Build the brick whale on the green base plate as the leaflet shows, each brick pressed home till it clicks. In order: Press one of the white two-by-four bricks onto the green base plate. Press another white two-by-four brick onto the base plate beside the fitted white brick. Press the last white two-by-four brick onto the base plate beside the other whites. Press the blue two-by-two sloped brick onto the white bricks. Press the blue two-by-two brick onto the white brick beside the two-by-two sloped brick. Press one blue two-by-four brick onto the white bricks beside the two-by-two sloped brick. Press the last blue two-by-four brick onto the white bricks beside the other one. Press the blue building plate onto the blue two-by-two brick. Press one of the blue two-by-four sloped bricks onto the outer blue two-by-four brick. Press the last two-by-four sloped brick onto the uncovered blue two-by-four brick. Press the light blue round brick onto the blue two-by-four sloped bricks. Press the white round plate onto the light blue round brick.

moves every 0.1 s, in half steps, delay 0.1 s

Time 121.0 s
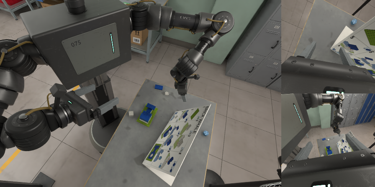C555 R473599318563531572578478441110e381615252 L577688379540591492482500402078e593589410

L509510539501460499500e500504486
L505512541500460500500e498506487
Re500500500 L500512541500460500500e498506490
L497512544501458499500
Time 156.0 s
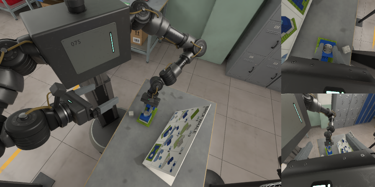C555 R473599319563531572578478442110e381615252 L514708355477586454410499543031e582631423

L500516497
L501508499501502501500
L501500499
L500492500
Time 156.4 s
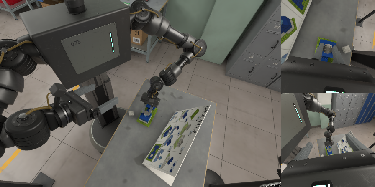C555 R473599318563531572578478441110e381615252 L514708355477586454410499544031e582631423

L500492500
hold
hold
L500500500
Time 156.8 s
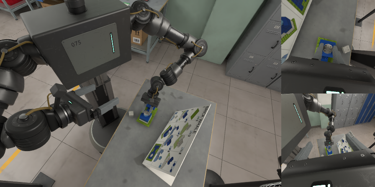C555 R473599318563531572578478441110e381615252 L514708355476586455410498544031e582630423

L500504500499500501510
L500504500
hold
hold
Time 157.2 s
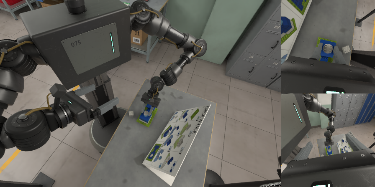C555 R473599318563531572578478441110e381615252 L514708355476585454410498544041e582630424

hold
hold
L500492500
L501482501
L504462507e513472493
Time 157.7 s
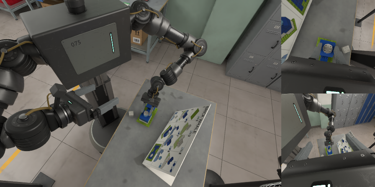C555 R473599318563531572578478441110e381615252 L514707355476585454410498544041e582630424

L509448517501500499540
L516438535500498500540
L524440550500500500540
L527452559500500500540
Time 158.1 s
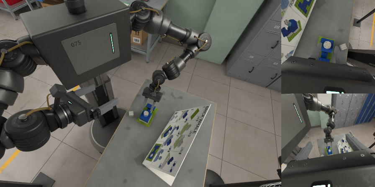C555 R473599318563531572578478441110e381615252 L516696360476585454410498543049e586623425

L527468556500500500534
L521486542
L513496527
hold
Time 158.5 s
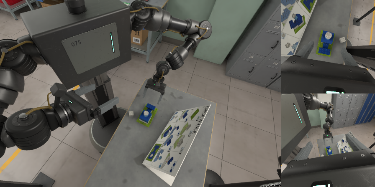C555 R473599318562531572578478442110e381615252 L521691370476585454410498544090e587614440

hold
hold
L501500501
L501500501
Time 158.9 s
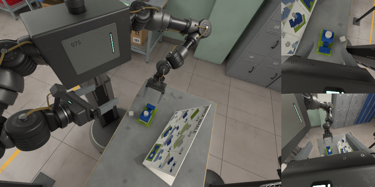C555 R473599318563531572578478441110e381615252 L521691370476585454410498544090e586614442

hold
hold
hold
hold
